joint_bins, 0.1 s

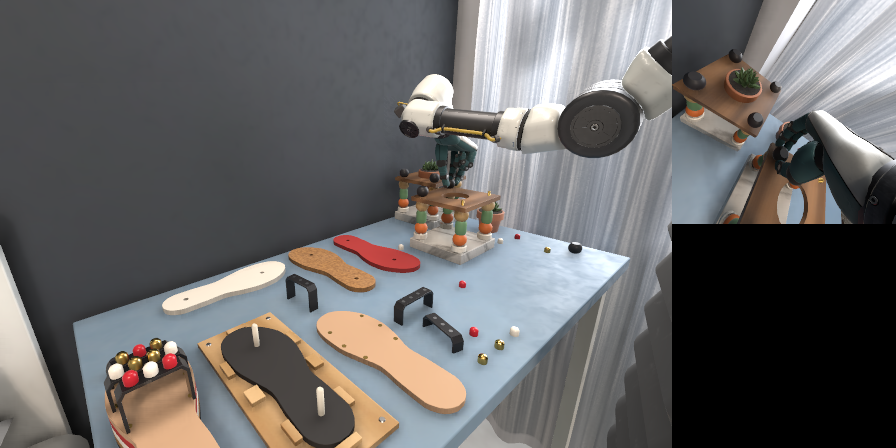R joints 36 13 60 -26 -101 96, 499 -451 146, 0 0 -100, -30 -95 0, 17, tips 10 31 124, 23 62 125, 7 64 125, -10 41 57, -22 42 51. Torso joints 439. Base. Camera 234 409 346, 55 -77 -33, -82 -57 -4

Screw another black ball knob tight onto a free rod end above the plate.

138 128 111 131 123 148 7 128 128 128 128 128 128 128 128 128 128 128 128 128 128 128 128 128 128 128
